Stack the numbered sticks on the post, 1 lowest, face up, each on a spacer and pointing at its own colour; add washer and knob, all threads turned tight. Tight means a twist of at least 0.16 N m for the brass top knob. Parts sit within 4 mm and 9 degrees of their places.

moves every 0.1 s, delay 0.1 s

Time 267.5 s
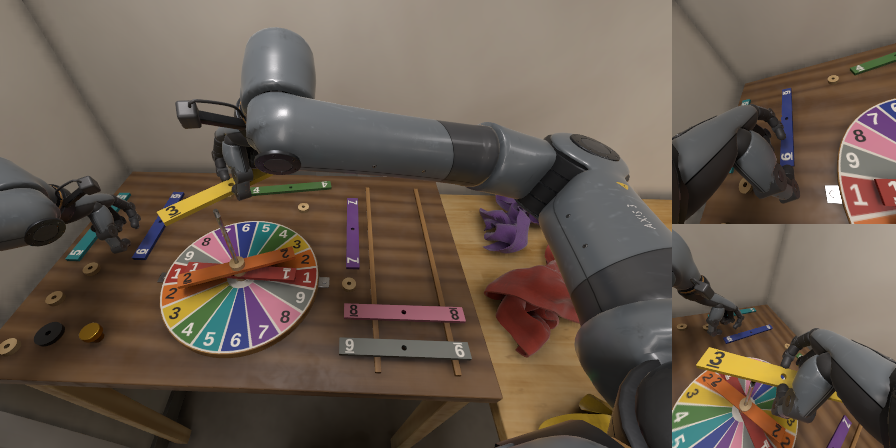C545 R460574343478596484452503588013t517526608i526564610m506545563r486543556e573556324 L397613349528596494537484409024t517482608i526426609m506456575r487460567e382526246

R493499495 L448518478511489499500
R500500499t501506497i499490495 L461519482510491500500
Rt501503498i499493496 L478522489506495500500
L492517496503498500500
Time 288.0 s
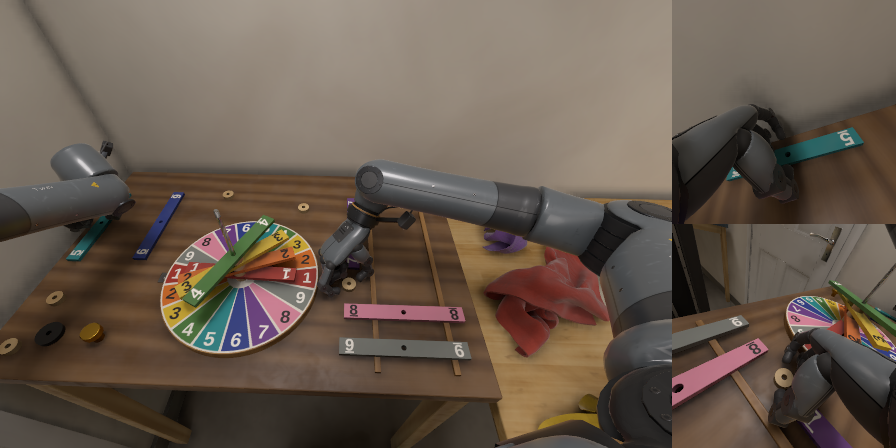C545 R508630334516595474409504458025t518518608i526574609m506544575r487540567e595570312 L363625374499596527598496517024t517481608i526426609m506457574r487460566e397547280

hold
R501502500
Rt500503500i500497500
R502503500t499509500i499492500
R503504501500499500500t500504500i500499500
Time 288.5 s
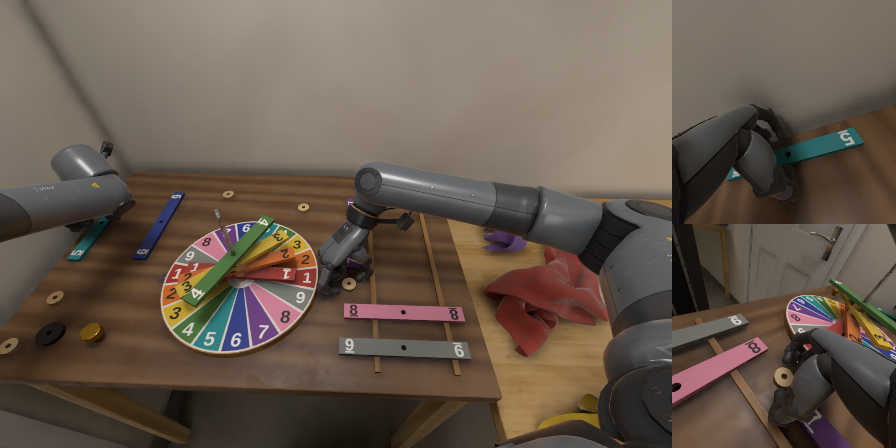C545 R508630334516595474409504458023t518519608i526573609m506544575r487540567e595570312 L363625374499596527598496517024t517481608i526426609m506457574r487460566e397547280

Rt500503499i500497499m500500499r500500499
Rt500504498i500496498m500500497r500500497
Rt500506499i500494498
Rt500506499i500494498m500500497r500500497
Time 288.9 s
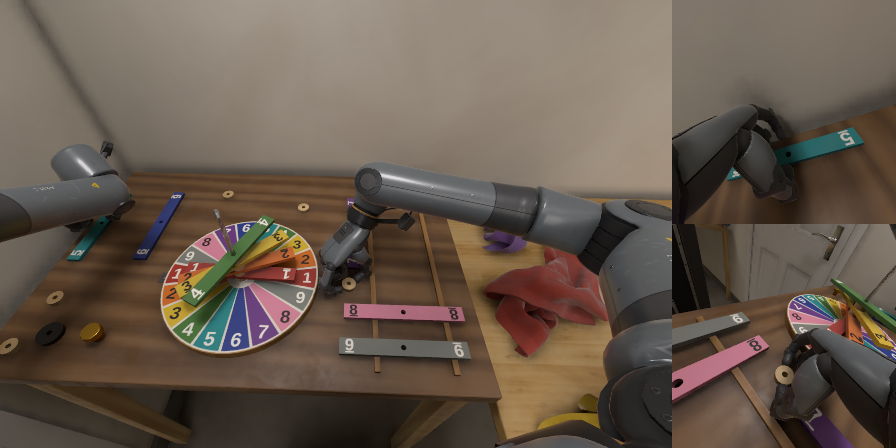C545 R509630334517595475410504457013t518526606i526567607m506544572r487540564e595570312 L363625374499596527598496517024t517481608i526426609m506457574r487460566e397547280

R500500500t500506500i500495499m500500497r500500497
R500498499m500500497r500500497
Rt500505499i500495499m500500497r500500497
Rt501503499i500496499m500500497r500500497
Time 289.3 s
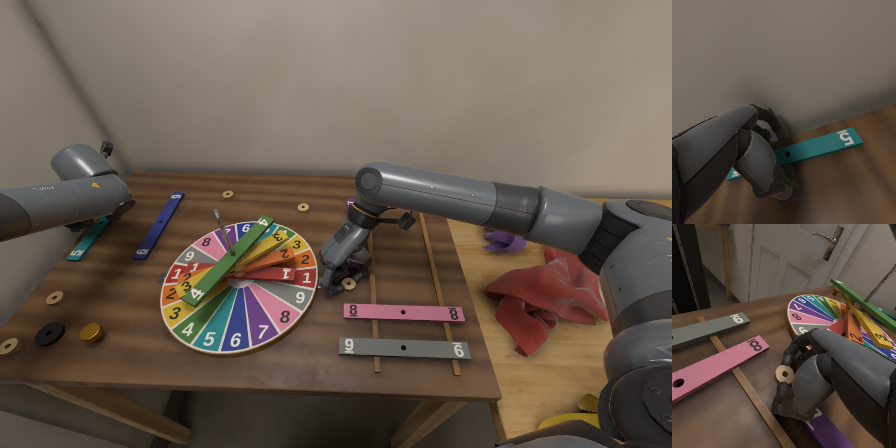C545 R509630334517595475410504457011t517528607i526566608m506544569r487540561e595570312 L363625374499596527598496517024t517481608i526426609m506457574r487460566e397547280

Rt501501500i500498500m500500497
Rm500500497r500501498
R500498500
R499490500t500503499i500497499r500501499
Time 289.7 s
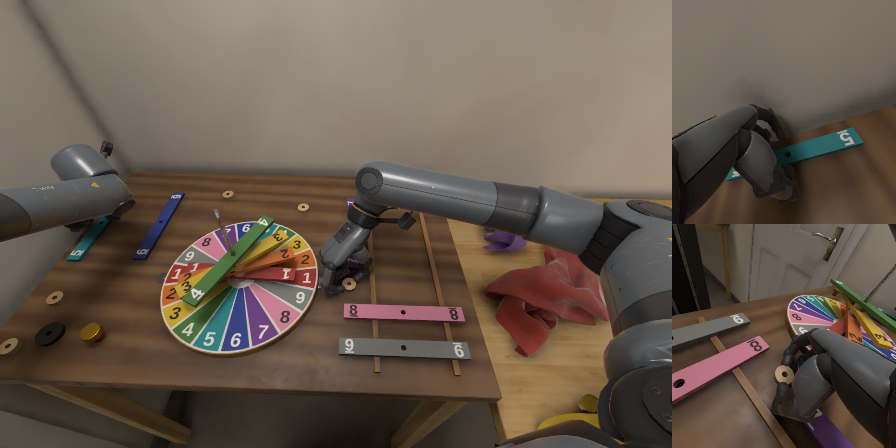C545 R509630334517595475410504457011t518527607i526566608m506544565r487541558e595570312 L363625374499596527598496517024t517481608i526426609m506457574r487460566e397547280

R498480501500501500500
R493467502500505500500
R486457503500509500500
R477454504499514500500e498481506
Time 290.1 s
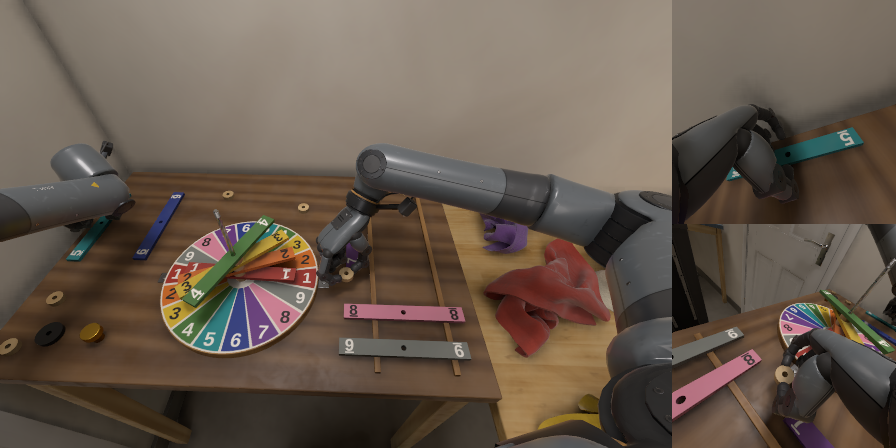C545 R506616335515595474407504464011t517528607i526566608m506544565r487542558e596565313 L363625374499596527598496517024t517481608i526426609m506457574r487460566e397547280

R470454505499517500500
R467455506500519500500
R466457506500520501500
R465458507500520501500
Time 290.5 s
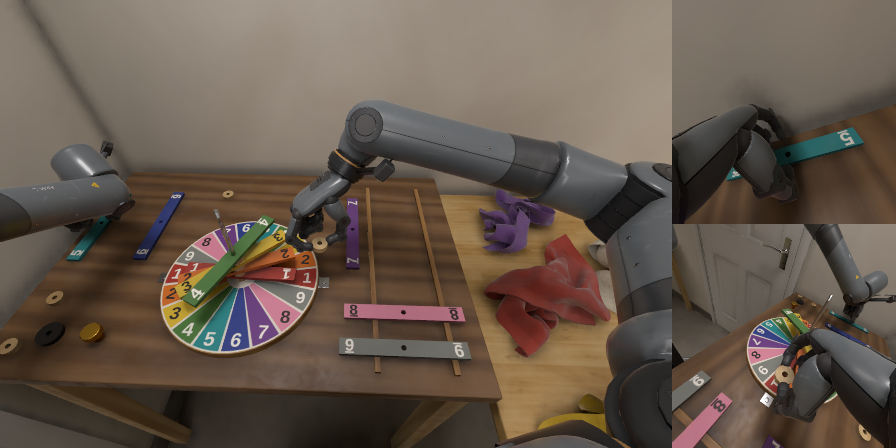C545 R493599336508595470401504487011t517528607i526566608m506544565r487542558e594559315 L363625374499596527598496517024t517481608i526426609m506457574r487460566e397547280

R463461507500520500500i499496499m500500501
R460465507500521500500
R457469507500522501500t502504499m500501500r500501500e478481512
R455476507500521501500t502505499i500495498m500501499r500501499
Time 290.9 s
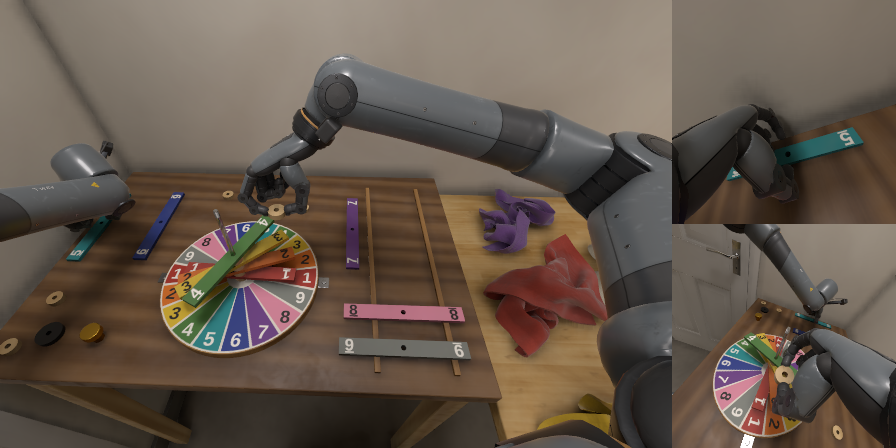C545 R476582339498595469402504518011t517528607i526565609m506544566r487542558e586553320 L363625374499596527598496517024t517481608i526426609m506457574r487460566e397547280

R456483507500519500500t502506499i500494498m500501498
R464491506500515500500t501507498i499494497
R475497504501510501500i499493497
R488501502501505501500m500500499
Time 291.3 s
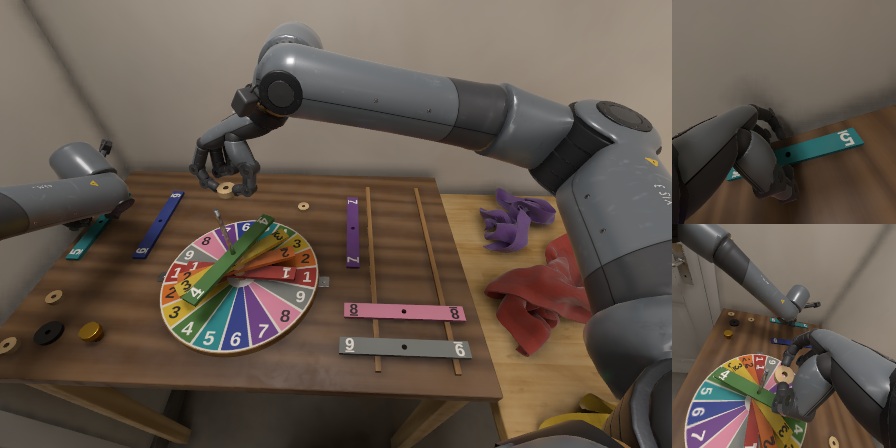C545 R459575341491595470409504542011t518528607i526565609m506545564r486543557e574546325 L363624374499596527598496517024t517481608i526426609m506457574r487460566e397546280

R497501500r500500499
Rt502504499i500496498
Rt502503500i500497499m500500501r500500501
hold
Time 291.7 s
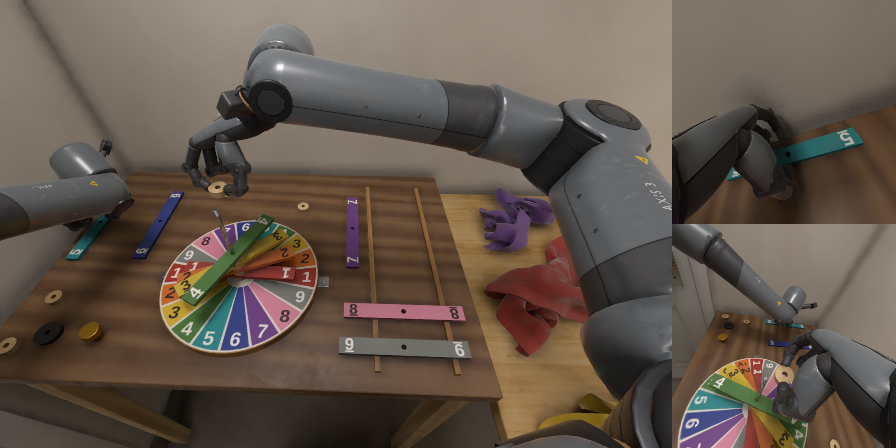C545 R456575342489595471411503545011t518528607i526565609m506545563r486543556e571546325 L363624374499596527598496517024t517481608i526426609m506457574r487460566e396546280

R499502494t501503499m500499502
R498504488
R497504486500500499500
R497504488
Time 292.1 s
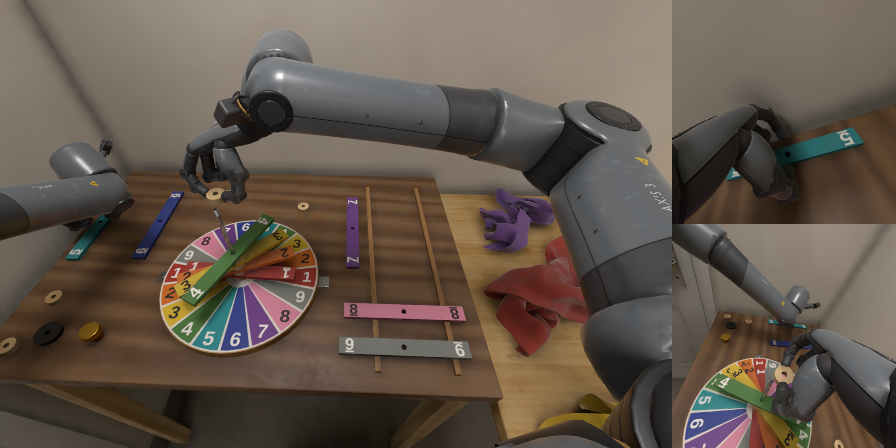C545 R456577338490595471411504545011t518528607i526566609m506544565r486543558e571546325 L363624374499596527598496517024t517481608i526426609m506457574r487460566e396546280

R498505493
R500506497
R501506500
R501505500
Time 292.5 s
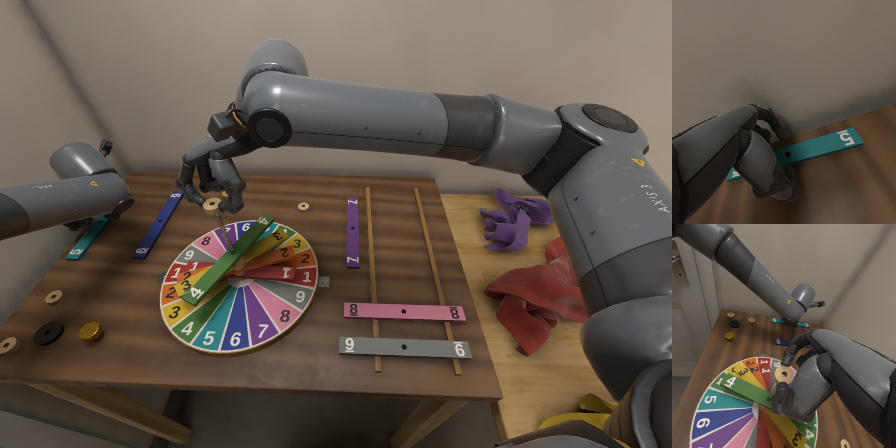C545 R455579336490595471411504545011t518528607i526566609m506544565r486543558e572547325 L363624374499596527598496517024t517481608i526426609m506457574r487460566e397546280

R500503500
hold
hold
hold
R500507500 L499506500500499500500
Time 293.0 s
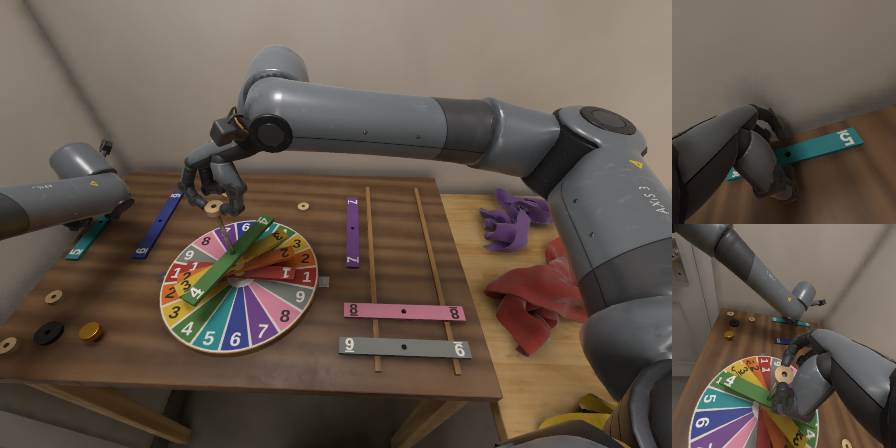C545 R455580336490595471411504545011t518528607i526566609m506544565r486543558e572548325 L363624374499596527598496517024t517481608i526426609m506457574r487460566e397546280

R500517499 L499512500500498500500
R500529500 L499514500
R500538500e501515499 L500512500
R501542499e500515499 L500507499
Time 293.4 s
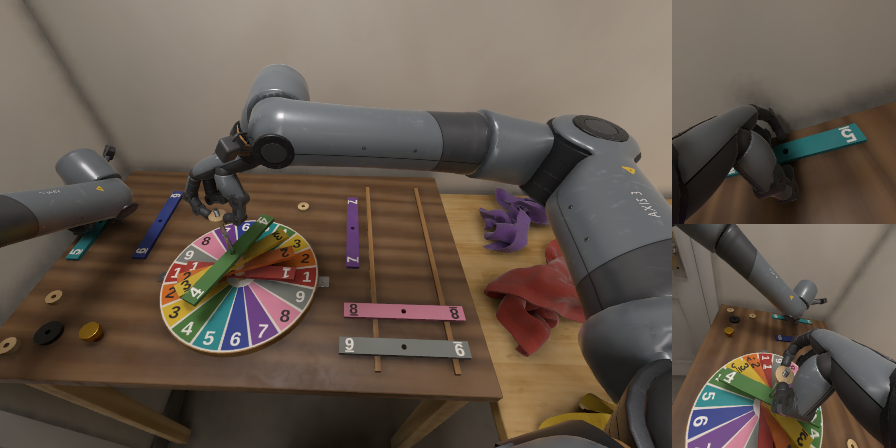C545 R455589336490595471411504545011t518528607i526565609m506544565r486543558e572553325 L362629374499596527598496519024t517481608i526426609m506457574r487460566e398550281

R501541498500500500500
R500533499
R500522500t501504499i500495498 L500502500
R501511500t501503499i500496498 Li500500501
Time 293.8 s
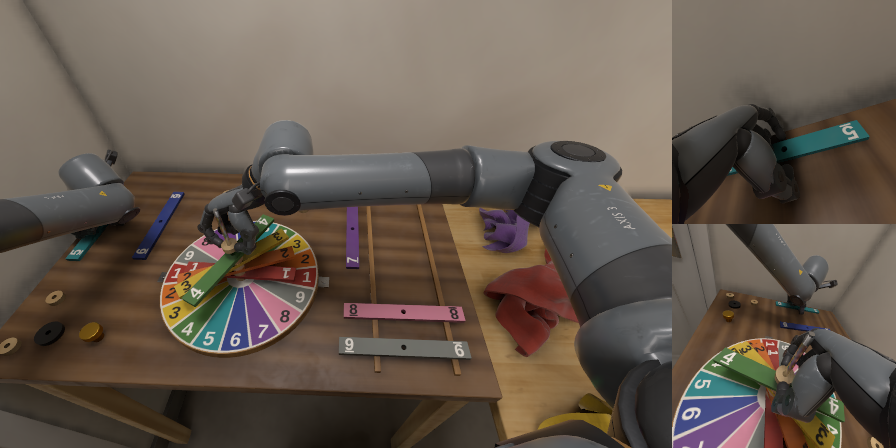C545 R455604336490595471411504545011t518528607i526566609m506544565r486543558e572558325 L362630374499596527598496519024t517481607i526426608m506457574r487460566e398550281

R500503500500500500500
Ri500495498
Ri499496499m500500499
Rt500502500i499497499 L501502500500500500500t500497501i500502501
Rt500501500i500499500m500501500 L500502500t500492500i499508500
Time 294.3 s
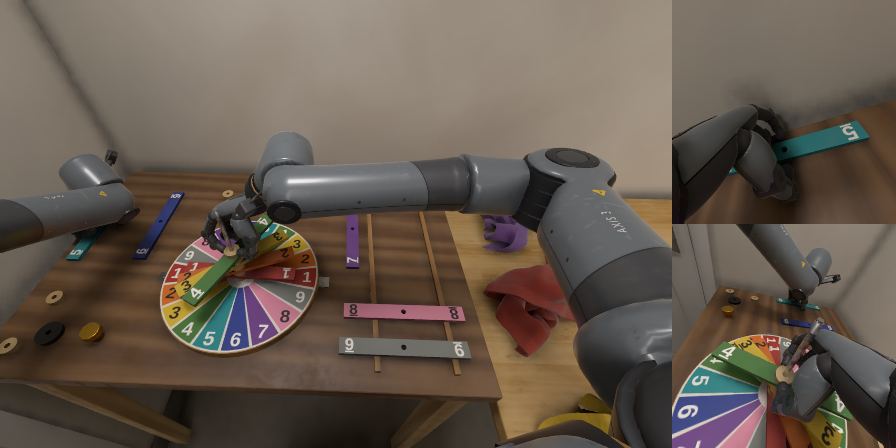C545 R455607336490595471411505545011t518528607i526566609m506544565r486543558e572560324 L362630374498596528598496519023t517481607i526426609m506457574r487460566e398550281

Rt500499500i500501500m500500501 L500502501500501500500t500488500i499512500
Rt500499500i500501500 Li499507500
Rt500498500i500502499 L500502500t500495500i500502500
Rt500497501i500502500 Lt501502499i500503498r500500499
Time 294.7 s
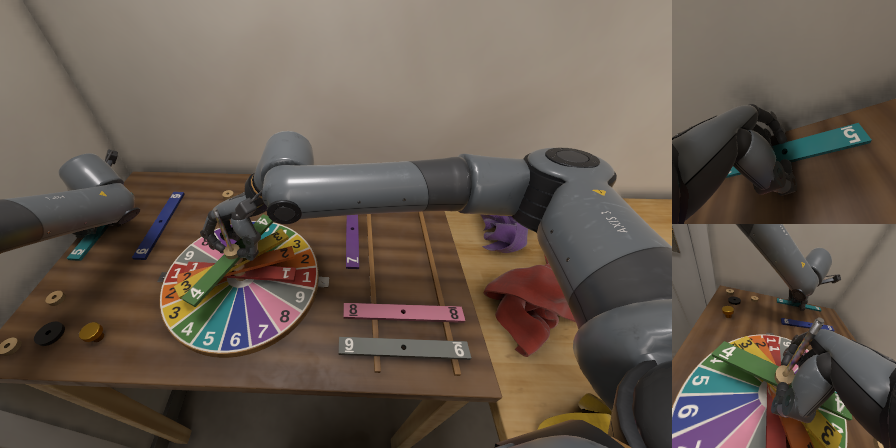C545 R455607336490595471411505545012t518527607i526567609m506544566r486543558e572560325 L362630375498596528598496518012t517474608i526434610m506457574r487460566e398550281

Rt500494500i500506500m500500501r500499501 Lt501498498i499509496m500500497r500500497
Rt500493500i501506500m500499505r500499504 Lt501494497i499512494
R501499501m500500506r500499505 Li499510495m500500497r500500497
R503492509i500502500m500500506r500499506 Lt501489497i499513495m500500497r500500497
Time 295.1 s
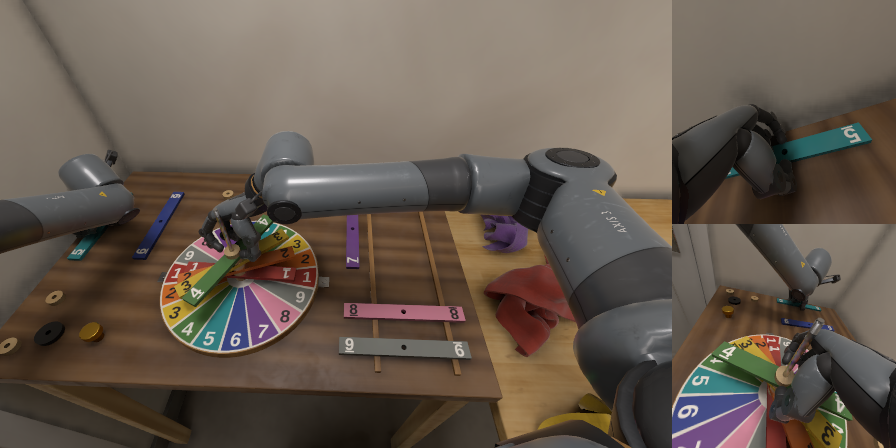C545 R455607336490595471411505545021t518521607i526573609m506543568r487542560e572560324 L362630375499596528598496518012t517474607i526436609m506457572r487459564e398550281

R505484519m500500505r500499505 L500501500m500500497
R511477533m500500503 L500496500i499513494m500500497r500500497
R517475544500499500500m500500502 L500490500t501489496m500500497r500500497
R523478549500498500500r500500501 L503477499500503500500t501491496i499511494m500500497e494481493
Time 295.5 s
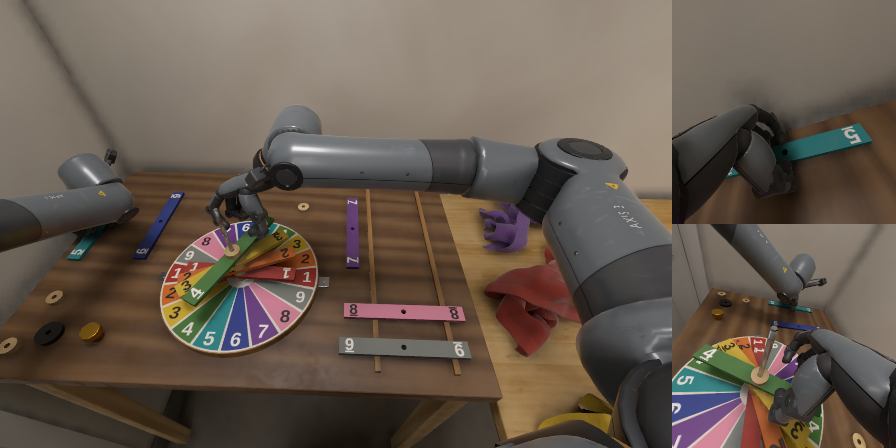C545 R459599346490595471411505545024t518519607i526574609m506544574r487540566e573557325 L362629374499596528598496518011t517474608i526436610m506457568r487459560e398550281

R528486549500497500500 L507467497500507500500t501495498i499508497m500500497r500499497
R529504547500496500500 L514466494500515500500i499507497m500500497
R528524545500496500500 L520472492500523500500t502494498i500509496m500499498
R525535543501497500500 L523476491500527500500t502496498i500508496r500499499
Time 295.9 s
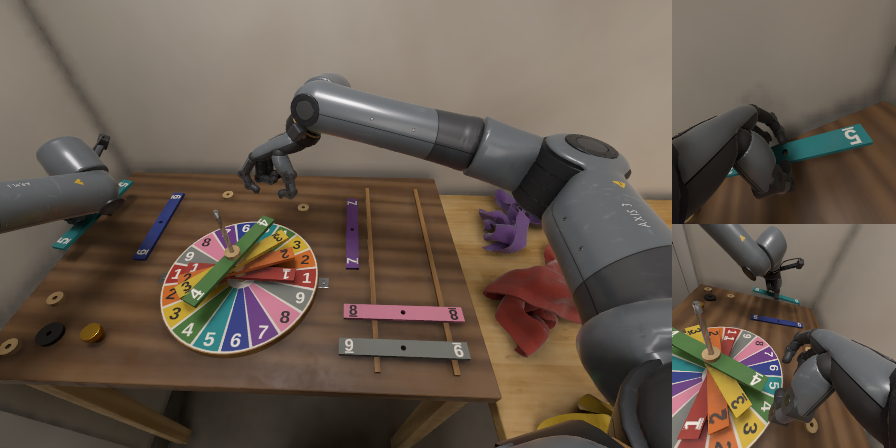C545 R470598368491595469408504540024t518519607i526574609m506544575r487541566e573556325 L367617373503596528600497501011t516474608i526436610m506456565r487459557e393541275

R524540541501497500500 L525477490499528500500t501494498i499509496m500499499
R522541537501497500500 L526476491500529499500t501493497i499510495e488481472
R520541532501498500500 L526475491500529499500t501492496i499511494r500499500e490483472
R514535521 L526475490500528499500t502490496i499512494
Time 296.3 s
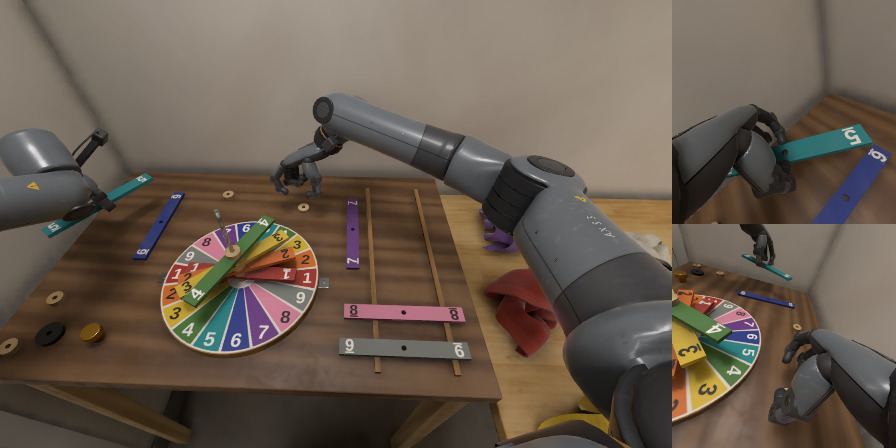C545 R480615385492595469406504535024t518519607i526574609m506544575r487541566e566563325 L378606369514596524592497460012t517474608i526436610m506455563r486458556e386532261

R507526510501499499500 L525475491500528499500t502489496i499513493
R502514503 L525475491500528499500
L525475491500528500500
L526475492500528500500
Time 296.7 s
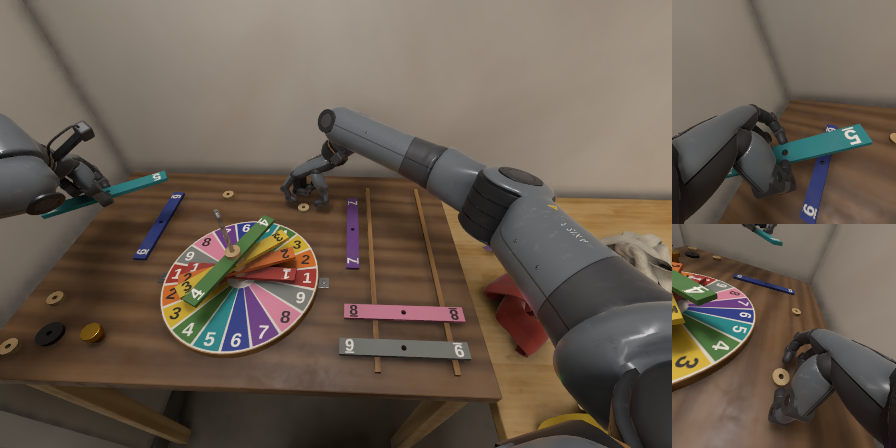C545 R483625389493595469406504534024t518519607i526574609m506544575r487541566e559567325 L390595364522596516567497426012t517474608i526436610m506455563r486457557e383528251

L526475492499529500500
R501500501 L526475492499529500500
L525476492500528499500
L525476492500528499500
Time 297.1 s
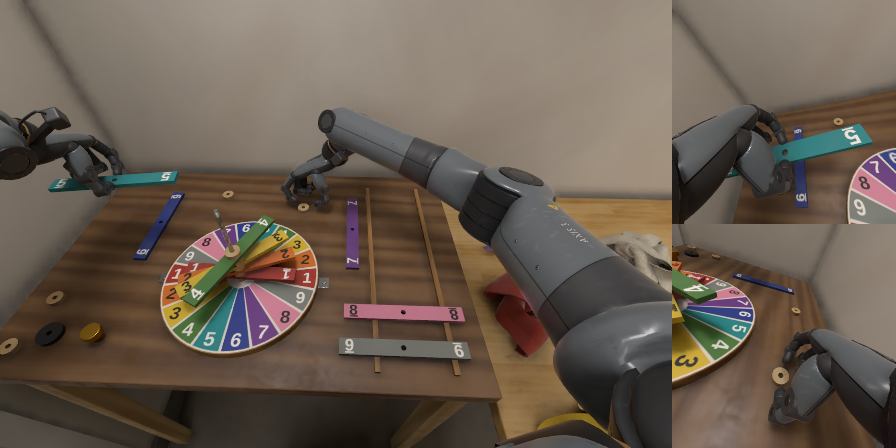C545 R483625389493595470406504534024t518519607i526574609m506544575r487541566e559567325 L401585360527596505529497404012t517474608i526436610m506455563r486457557e382525245

L526476492499528500500e504493504
L528477491499528500500
L528479491499528500500
L528484491499528500500
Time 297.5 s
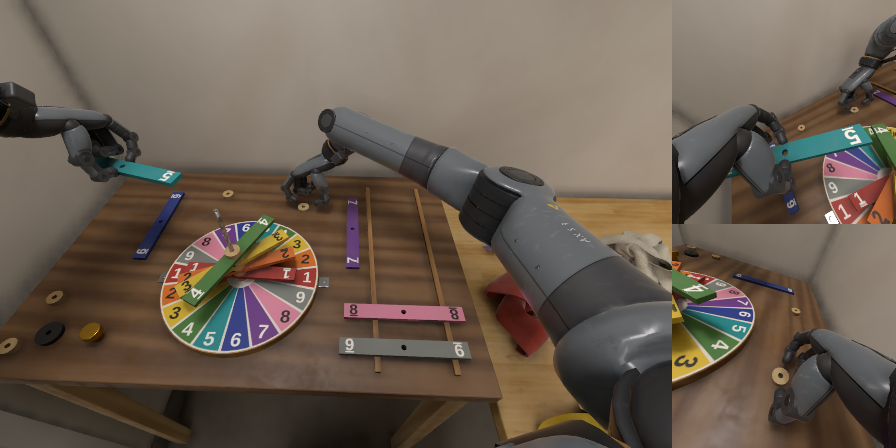C545 R483624389493595470406504534024t518519607i526574609m506544575r487541566e559567325 L415573356527596492482497402012t517474608i526436610m506455563r486457557e383522247

L529488491499528500500
L531492490500529500500
L532496490500529500500e507500519
L534500489499528500500
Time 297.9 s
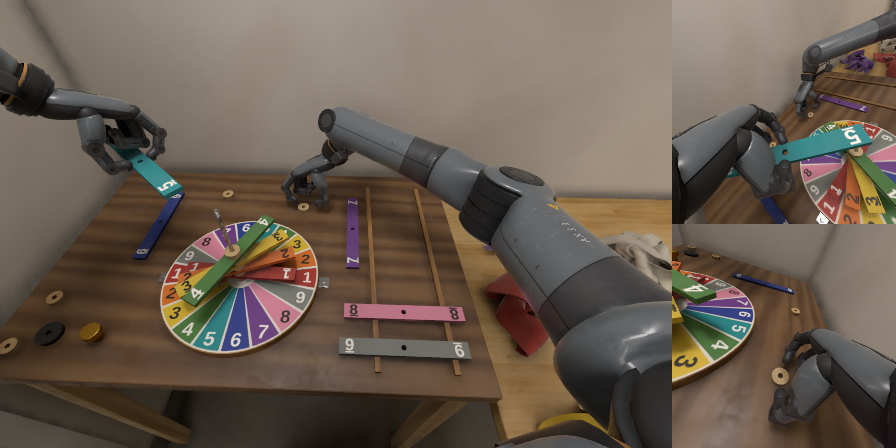C545 R483624389493595470406504534024t518519607i526574609m506544575r487541566e559567325 L427569352521596483447497416012t517474608i526436610m506455563r486457557e385523252

L535503489499528500500
L535506488500528500500t502493497i499510495
L535508488500528500500t502496498i500507497
L535508488499528500500e513504524
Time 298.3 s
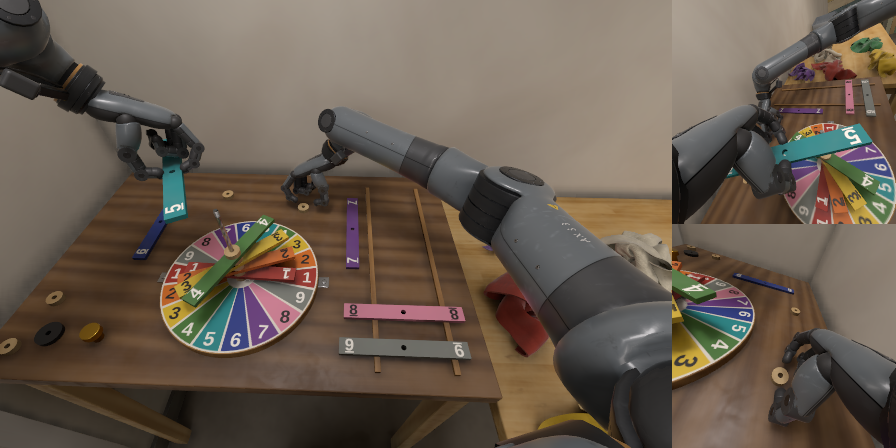C545 R483624389493595470406504534024t518519607i526574609m506544575r487541566e559567325 L441571346512596476416497446012t517474608i526436610m506455563r486457557e388524261

L535507488499527500500e515503525
L534506488500525500500e515504523
L530506489500523500500e515505521
L522505492500518500500e512504516
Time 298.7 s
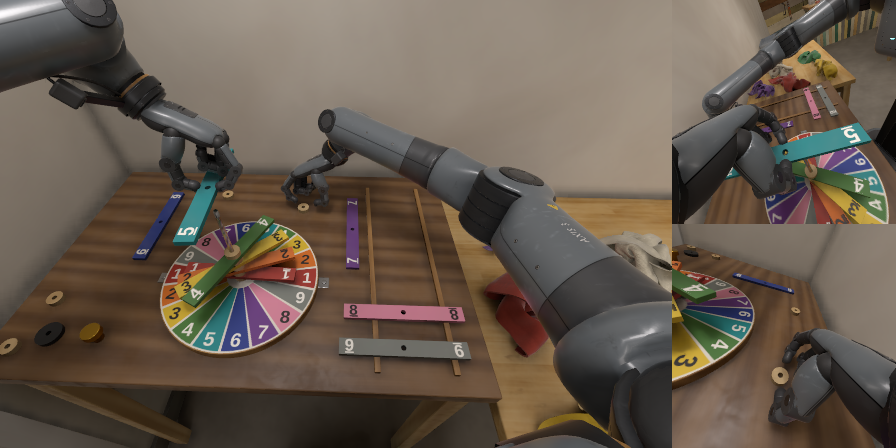C545 R483625389493595470406504534024t518519607i526574609m506544575r487541566e559567325 L457575341500596472401496487012t517474608i526436610m506455563r486457557e396526274

L514503495500511500500e508502510
L506501497500505500500
hold
L500500500
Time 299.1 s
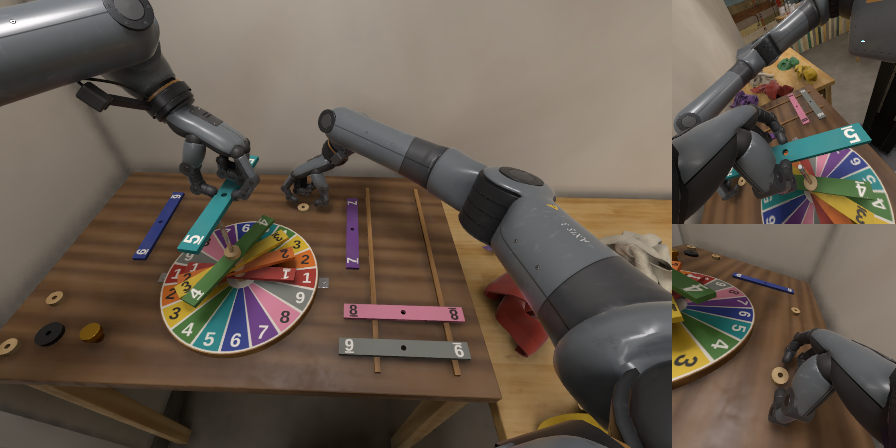C545 R483625389493595470406504534024t518519607i526574609m506544575r487541566e559567325 L461576339497596473400496498012t517474608i526436610m506455563r486457557e398527277

hold
R499501500 L500500499
R496505500 L496502497500501500500
R494509499 L491504495
R494511499501500501500 L489505494501501501500
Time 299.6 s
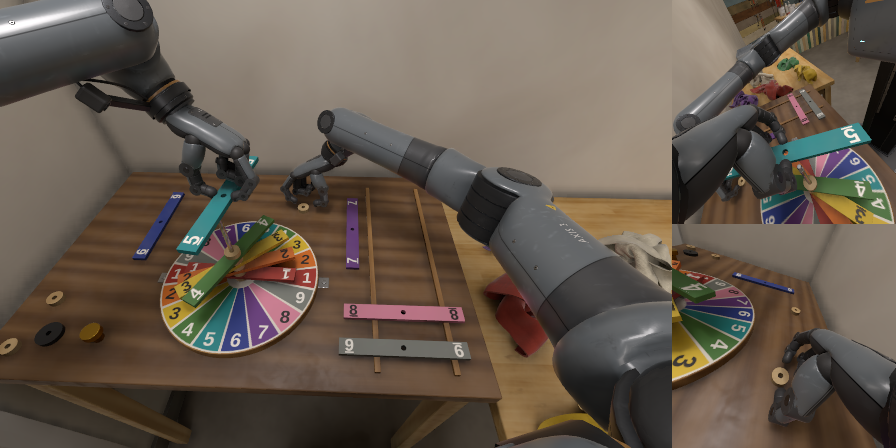C545 R482626389493595470406504534024t518519607i526574609m506544575r487541566e558568325 L460576339497596473400496498012t517474608i526436610m506455563r486457557e397527276

R497512499 L491504494501501501500
R500507499 L496505497
L499506499
L500506500
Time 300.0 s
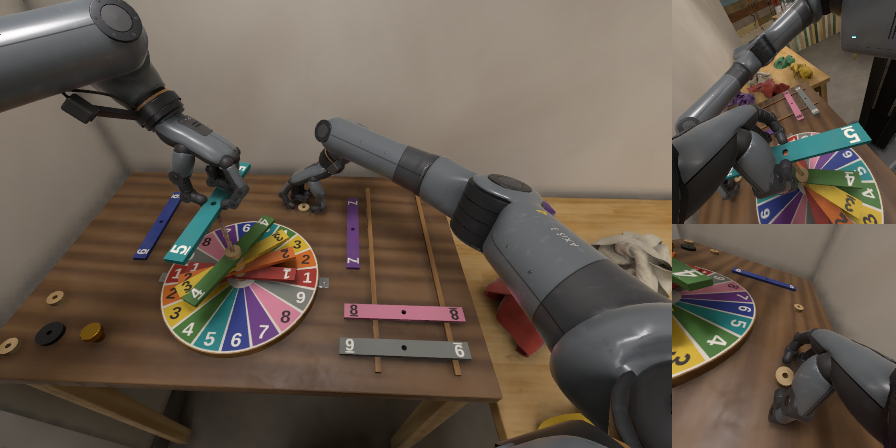C545 R481630389492595470406503534024t518519607i526574609m506544575r487541566e557570324 L457579337496596474400495499012t517474608i526436610m506455563r486457557e395528274

R500501500t500499500 L500504500
L500502500
L500501500
Rt499499501i500500501
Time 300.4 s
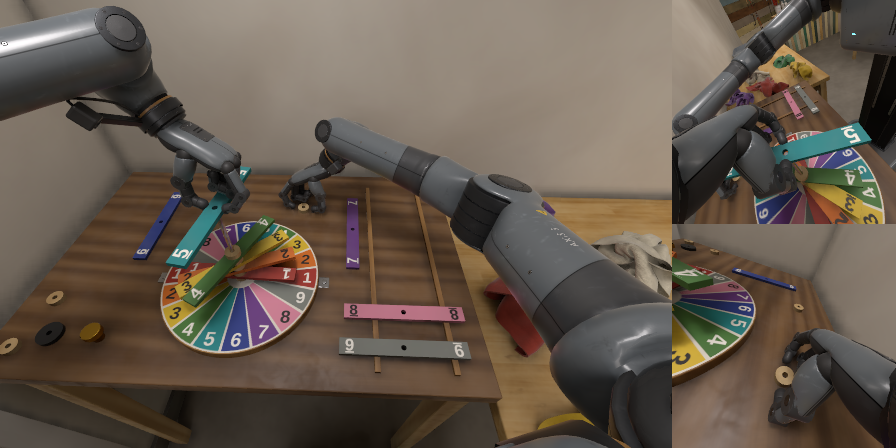C545 R481630389492595470406503534024t518518607i526574608m506544575r487541566e557570324 L457580337496596474400495499012t517474608i526436610m506455563r486457557e395529274

Rt499500501
Rt500502501i500498501 L500501500t500497498
Rt499508500i499492500 L500507500i500506497
R500501501t500506500i500499500 L500515500t500498498
Rt500504499i500497499m500500499r500500499 L500526500e500506502
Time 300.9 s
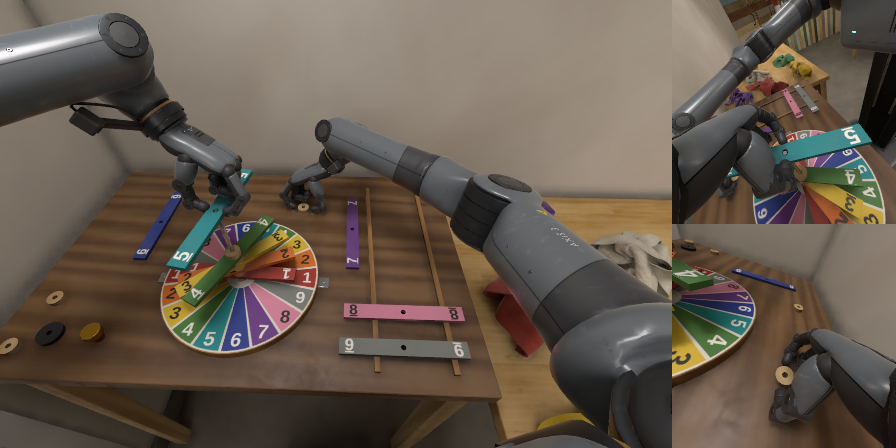C545 R481630389492595470406503534018t517522608i526570609m506544575r487541566e556570324 L457583337496596473400495499012t517474608i526436610m506455563r486457557e395529274

Rt501505499i500495498m500500497r500500497 L500535500500501501500m500500501e500510503
Rt500506498i499493497 L500540500t501499499i500505498e500513504
Rm500500497r500500497 L500538500501500500500t501498499i500506497e500512504
R500498499t500504499i500496499m500500497r500500497 L500530499501500500500t501499499i500505498
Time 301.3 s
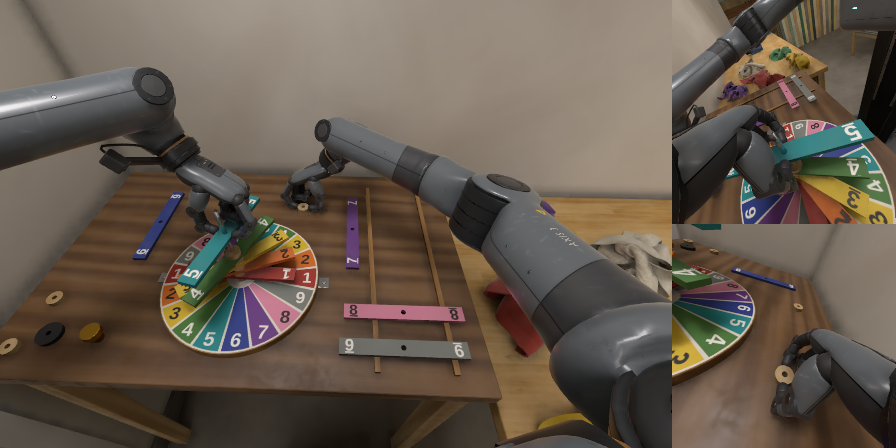C545 R481630389492595470406503534011t518527606i526566607m506544572r487541564e556570324 L457600337495596474400495500012t517474607i526436609m506455564r486457557e395535276

R500496499t500501500i500498500m500500497 L500519499t501498499i500506498
Ri500499501m500500497r500500497 L500510500i500505498
Rt501502500i500498500m500500497r500500497 Lr500501501
Ri500497500m500500497r500501498 Lm500500501
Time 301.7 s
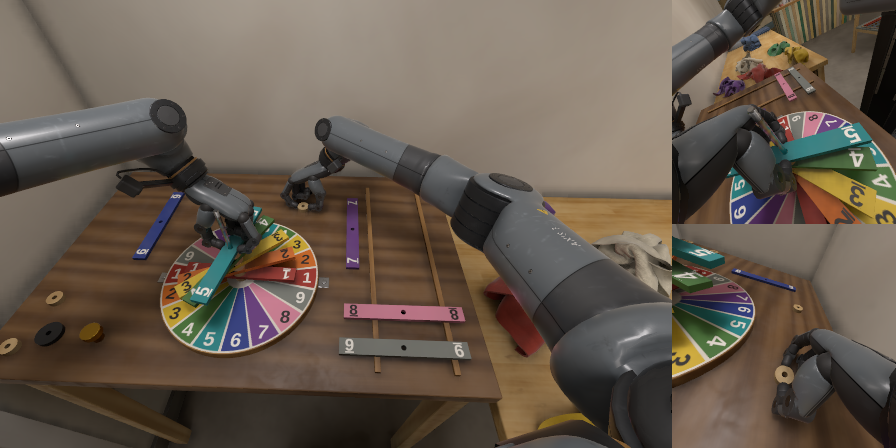C545 R481629389492595470406503534011t517527607i526566608m506544568r487541560e557569324 L457605337495596474400494500012t517474608i526435609m506455564r486457557e395537277

L500499499t500499499
Rt500503499r500501499 Li500504498r500500501
Ri500497499 Lt500499500i500501500r500499500
Lt501500500i500499500m500500499r500500499
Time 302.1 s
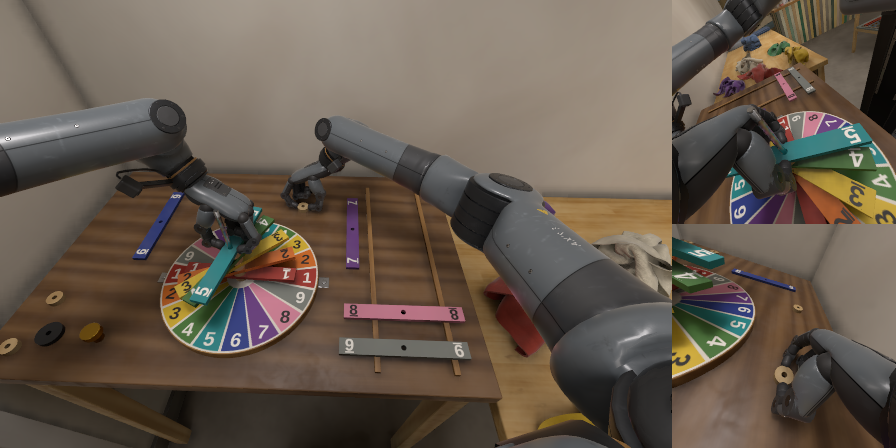C545 R481629389492595470406503534011t518527607i526565609m506544566r487542559e557569324 L457605337495596474400494500013t517474608i526435609m506455565r487458558e395537277

Lt500501500i500499500r500500499
Lt500503500i500498499
Lt500504501i500498500
Lt501506500i501493500m500500502r500501502
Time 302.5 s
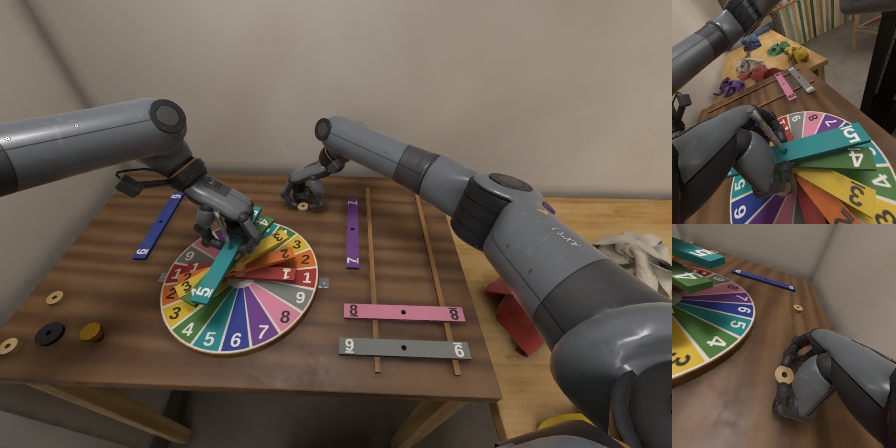C545 R481629389492595470406503534011t517527607i526565609m506544566r487542558e557569324 L457605337495596474400494500016t517476608i526433609m506455564r486458557e395537277

Li501493500m500501505r500501505
Lt500503499m500501507r500502506
Lm500501507r500501506
Lm500500505r500501505
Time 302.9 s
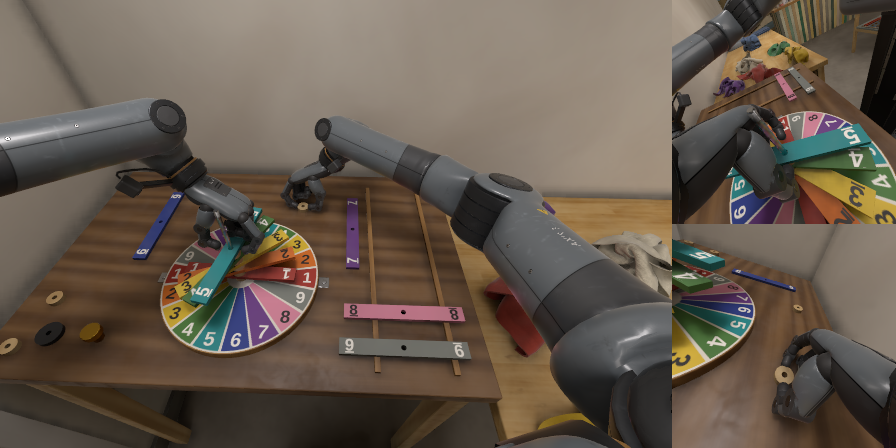C545 R481629389492595470406503534011t517527607i526565609m506544566r487542558e557569324 L457605337495596474400494500024t517482608i526426609m506457571r487460563e395537277

Lm500500504
Lr500500502
hold
R500498500
R500492500e502493502
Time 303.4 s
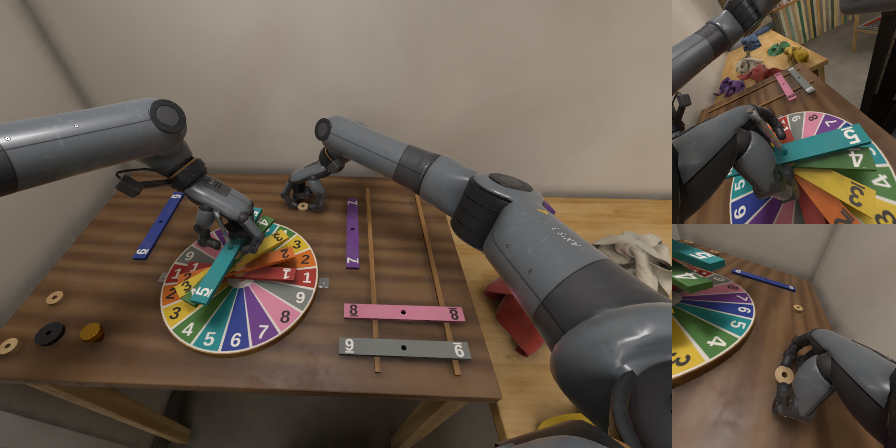C545 R481629389492595470406503534011t517527607i526565609m506544566r487542558e557569324 L457605337495596474400494500024t517482608i526426609m506457575r487460566e395537277

R499485499 L501498501
R498479495 L502492509
R495475489 L502485518500499500500
R492472485 L494482526501493500500
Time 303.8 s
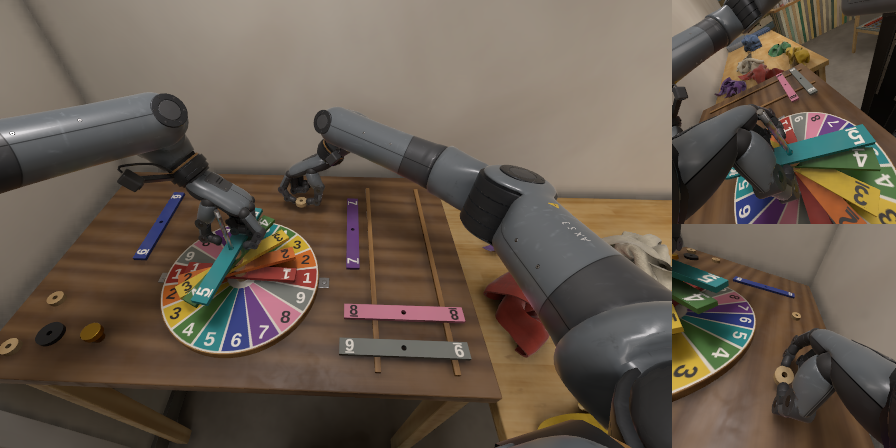C545 R480622388492595471406503534011t517527607i526565609m506544566r487542558e559567325 L457603340495596474400495500024t517482608i526426609m506457575r487460566e396537278

R490470481t501504499i500495498m500501499 L483484528501487500500
R486470475499500500500t501505499r500501499 L468490517502480500500e488493485
R483471471i499494498m500501498e514487500 L455496503502474500500e475490469
R483472469t501506498i499494497e511486500 L449498496503472500500e472490460
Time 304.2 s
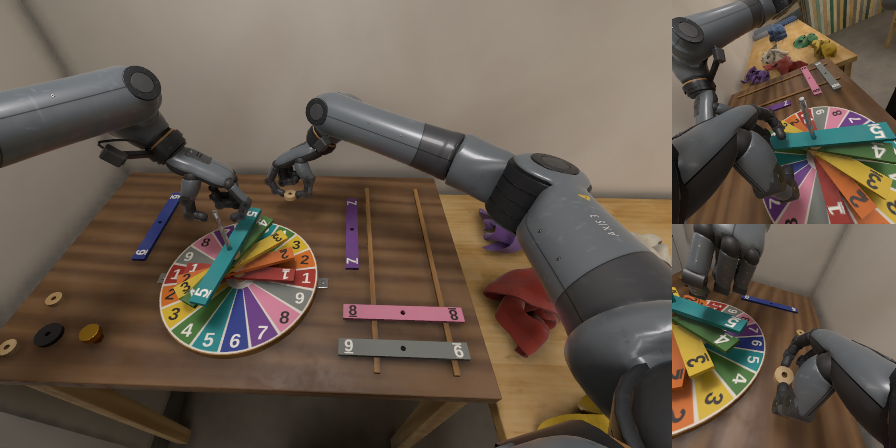C546 R475609378492595470406503534011t517527607i526565608m506545565r487542558e566562325 L447597348501597475403494476024t517482608i526426609m506457575r487460566e396536277

R483472469t501507498i499493497r500500499e509487500 L449498494503472500500e475491459
R484473470 L451498495502472501500e480491460
R485474472t501508498i499492497 L452498496502472501500
R484473472t502508498 L452499496502473501500
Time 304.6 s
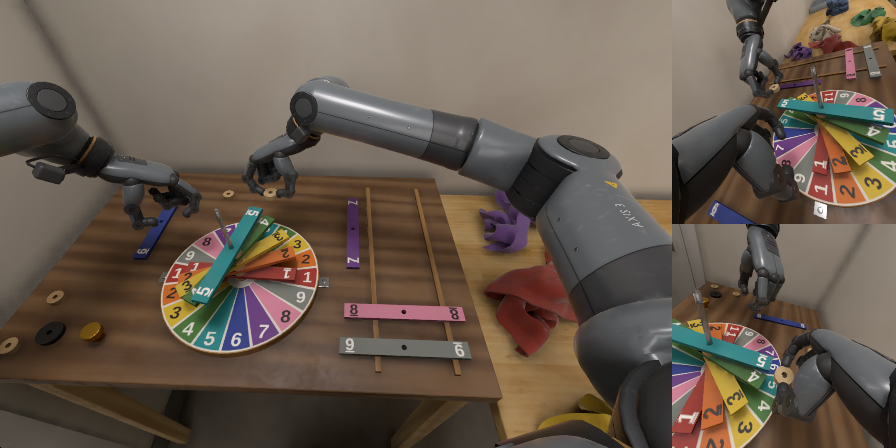C545 R467595363493595470406503534011t517527607i526565609m506545564r486543557e571555325 L423596346511598482426496433024t517482608i526426609m506457575r487460566e384531256

R484472471 L451499495502472502500
R484473470499499500500 L451498495502472502500
R484475471 L452498495502473502500
R486476475t501507498i499493497 L452499496501472502500
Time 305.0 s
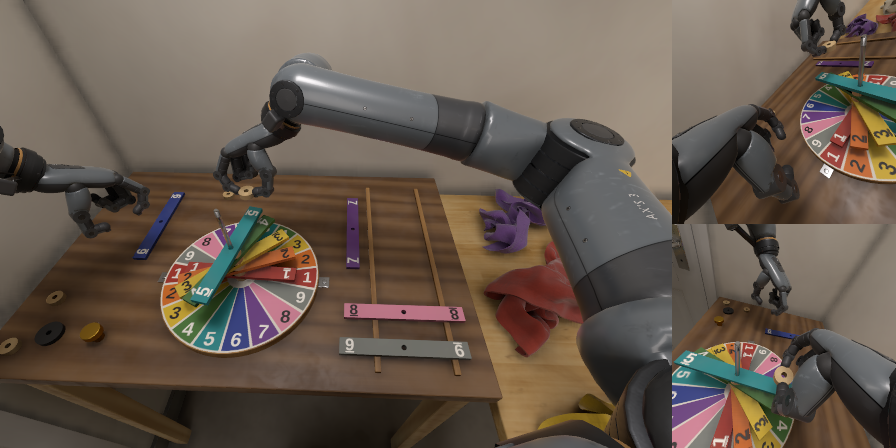C545 R460584351493595470406504534011t518527608i526565609m506545564r486543557e571550326 L402596345515598490460497409024t517482608i526426609m506457575r487460566e380529241

R488479479t501506498i500494497m500500499 L453498496501472502500e498495477
R490484482 L456498496501475502500e499496481
R493488486t501504499i500496498 L462498496501478502500e499499485
R496493493t501503499i500497498m500500501r500500501 L471499497501483502500e500499490
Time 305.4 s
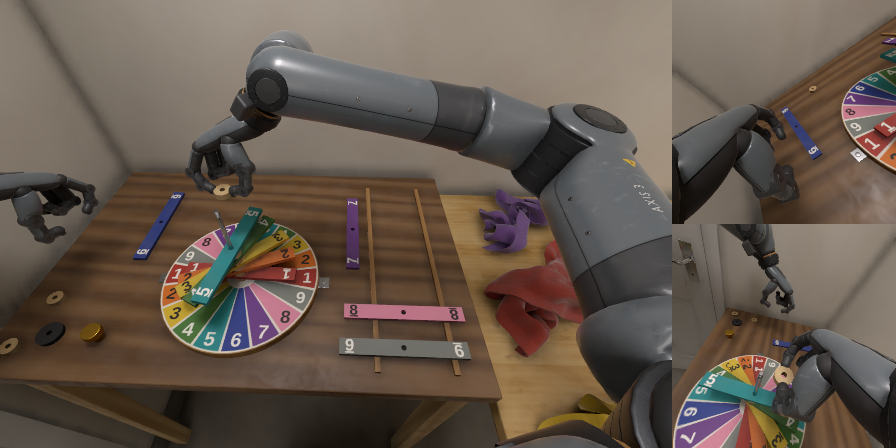C545 R456577342493595470406504534011t518527608i526565609m506545563r486543557e569547326 L382595343515599497498497400024t517482608i526426609m506457575r487460566e379528233

Rm500499503r500500502 L481500498500488502500
Rr500499502 L491499500500494501500
Rt500503499 L498500500
R501500500
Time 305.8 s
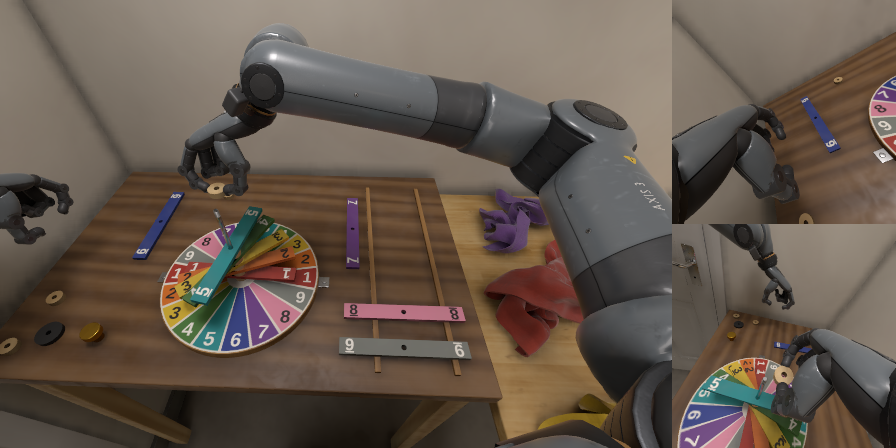C545 R456576342493595470406504534011t518527608i526565608m506544566r487542558e569546326 L377595342514599499509497400024t517482608i526426609m506457575r487460566e380528231

hold
R500500498
R499502494
R499504489e501497500
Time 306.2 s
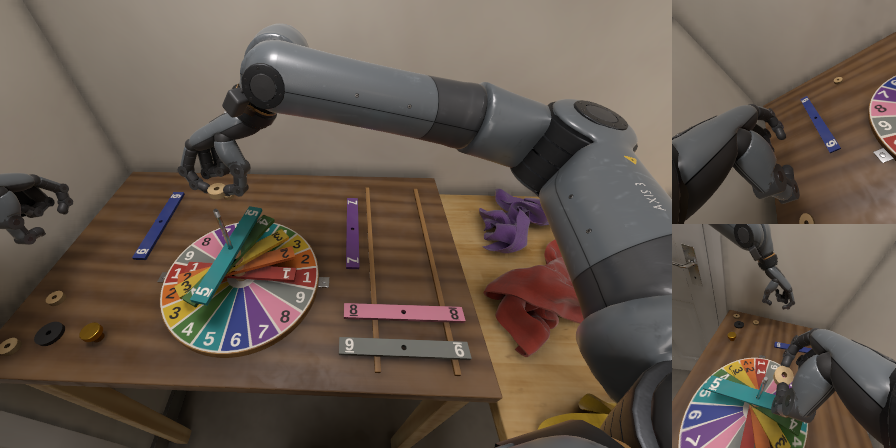C545 R456576341493595470406504534011t518527608i526565608m506544566r487542559e569546326 L377595342514599499509498400024t517482608i526426609m506457575r487460566e380528231

R499504486499500499500
R499503487
R499505491
R500506497
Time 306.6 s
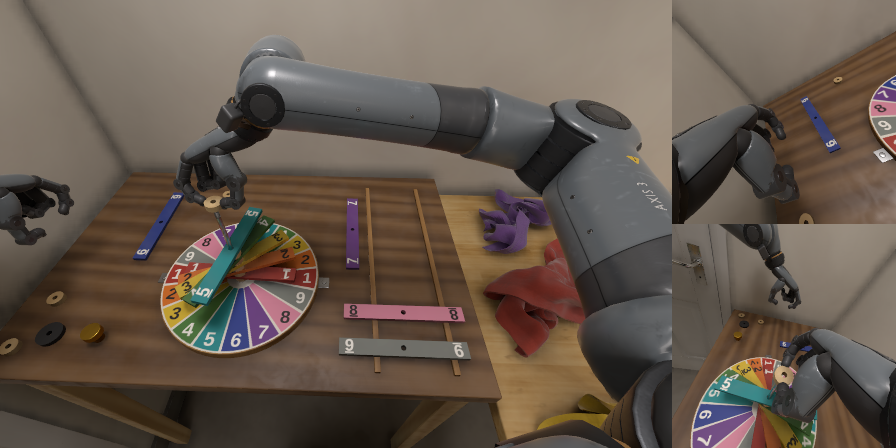C545 R455578336494595469406505534011t518527608i526565608m506544566r487542559e570546326 L377595343514599499508498400024t517482608i526426609m506457575r487460566e379528231

R500506500
R500505500
hold
R500500500
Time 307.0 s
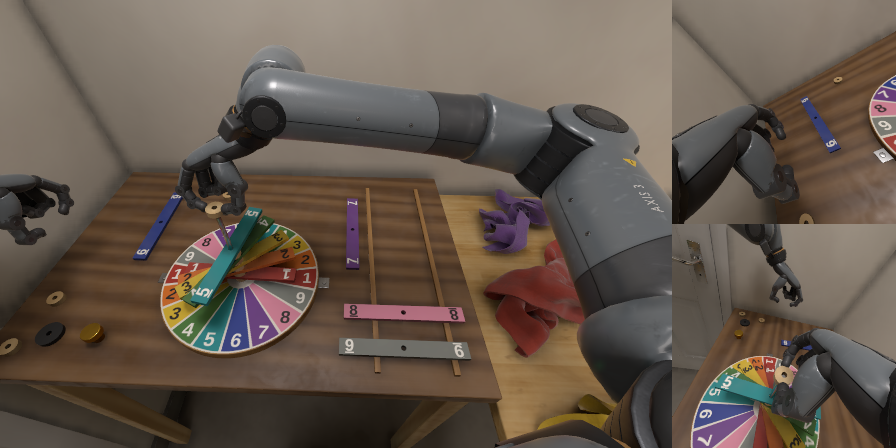C545 R455581336494595469406505534011t517527608i526565608m506544566r487542559e570547326 L377595342514599499508497400024t517482608i526426609m506457575r487460566e379528231

hold
hold
R500506500
R500514499
